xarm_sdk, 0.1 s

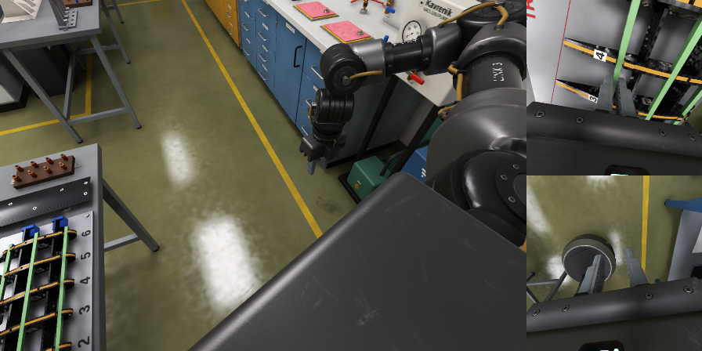R 366 -451 972, 0 0 -100, -19 -98 0, 32. L 549 359 890, 0 0 -100, -29 -96 0, 7. Base. Camera 108 -47 1520, 48 -39 -79, -63 -78 0
right.set_servo_cartesian([365.9, -451.4, 971.7, -179.8, 0.2, -10.8])
right.set_gripper_position(244)
left.set_servo_cartesian([548.6, 359.2, 889.6, -180.0, 0.0, -16.9])
left.set_gripper_position(52)
base.move(0.0, 0.0, 0.0)

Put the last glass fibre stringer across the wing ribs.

right.set_servo_cartesian([377.9, -435.4, 971.5, -179.8, 0.2, -8.3])
right.set_gripper_position(553)
left.set_servo_cartesian([548.7, 359.1, 889.5, -179.9, 0.0, -16.9])
left.set_gripper_position(199)
